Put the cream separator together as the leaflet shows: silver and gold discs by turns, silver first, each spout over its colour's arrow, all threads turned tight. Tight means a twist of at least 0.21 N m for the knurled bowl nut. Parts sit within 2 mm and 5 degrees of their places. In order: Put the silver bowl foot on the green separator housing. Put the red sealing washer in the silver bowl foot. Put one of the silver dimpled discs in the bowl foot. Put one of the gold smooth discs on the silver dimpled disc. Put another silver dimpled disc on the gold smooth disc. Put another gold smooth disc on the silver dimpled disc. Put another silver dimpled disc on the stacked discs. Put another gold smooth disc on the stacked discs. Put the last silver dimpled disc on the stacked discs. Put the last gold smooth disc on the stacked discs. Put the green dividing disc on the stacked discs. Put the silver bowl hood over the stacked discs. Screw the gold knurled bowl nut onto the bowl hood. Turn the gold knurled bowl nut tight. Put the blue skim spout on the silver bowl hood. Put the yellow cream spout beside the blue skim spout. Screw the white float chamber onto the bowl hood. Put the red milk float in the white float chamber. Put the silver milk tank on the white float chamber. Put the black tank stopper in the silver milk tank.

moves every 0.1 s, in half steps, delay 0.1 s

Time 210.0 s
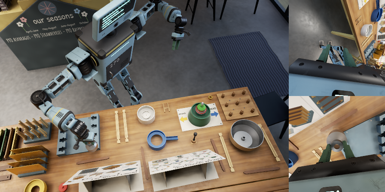C556 R390824387500600499401501511037e326762428 L536814572477583448442446439042e501768661

R592464545
R590462546e553484462
R589462544e558478464
R591460544e567474464
R590462546
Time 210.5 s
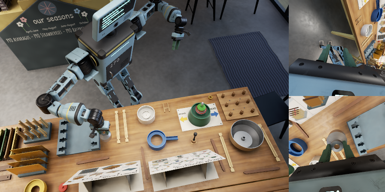C556 R413815399501600500401501511037e338758420 L536814572477583448442446439042e501768661

R590462546
R589464544
R591462544e588470477
R592462545e591466483
R590462546e593472488
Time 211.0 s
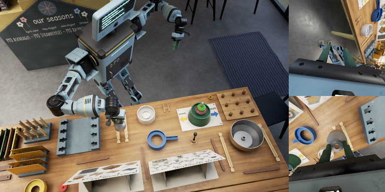C556 R439804413500600500401500511037e365750412 L536814572477583448442446439042e501768661

R590462546e593472494
R589462544e594472501
R588462543e593468508
R585466541
R578474538500502500500
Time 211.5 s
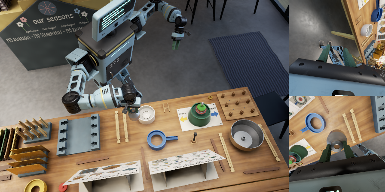C556 R461794424500600500401500511037e385743412 L536814572477583448442446439042e501768661

R551494526
R523516512
R505516502
R500506500
hold
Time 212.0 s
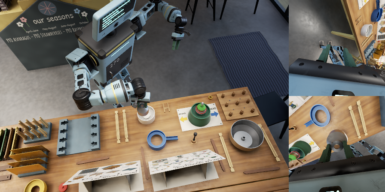C556 R473793430500600500401500512037e398742414 L536814572477583448442446439042e501768661

hold
B501501500
B503504500
B506508500
B510512500
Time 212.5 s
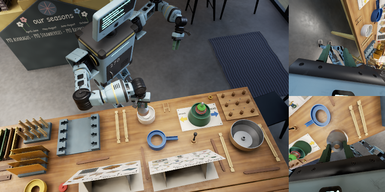C556 R474793431500600500401500512037e399742415 L538814572478583448442446439042e503768662

B513516501
B516519501
B519523501
B522526501
B524529501
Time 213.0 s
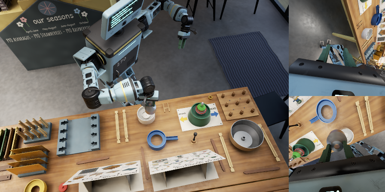C556 R487793433500600500401500511037e410742416 L550814574478583448443446439042e513768663

B526531501
B528534501
B529535501
B530537501
B531538501
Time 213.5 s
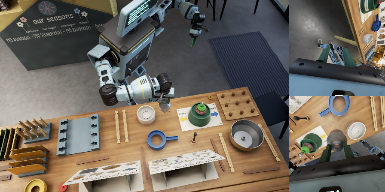C556 R511793437500600500401500511037e433742420 L573814579478583448443446438042e535768667

B531538501
B531538501
B531537501
B531537501
B530536501
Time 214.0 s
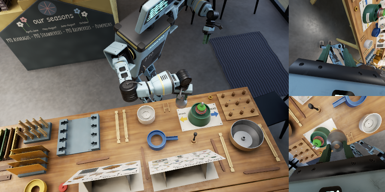C556 R541793442500600500401500510037e465742425 L603814584478583448443446438042e566768673

B528534501
B526532501
B524530501
B522527501
B520523501
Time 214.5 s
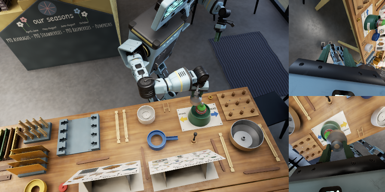C556 R563793446500600500401500510037e488742429 L624814589478582448443446438042e587768677

B517520501
B514517501
B511513500
B507509500
B504505500
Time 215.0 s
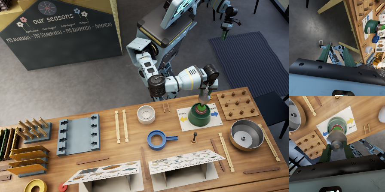C556 R574794448500600500400500510037e499742431 L635815591478582448444446438042e598768679

hold
hold
hold
hold
hold
